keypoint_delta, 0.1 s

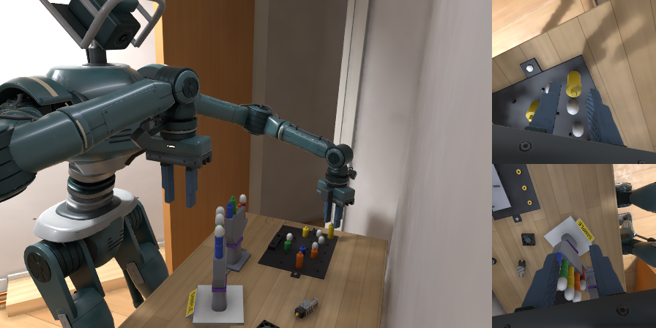R -116 295 663, 0 100 0, -93 0 38, 35. L 275 533 1051, 0 100 0, 52 1 -86, 30. Base. Camera 596, 1 32 95, 100 -3 0

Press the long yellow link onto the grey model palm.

R500500500 L499527500501500500502500500 B500500500
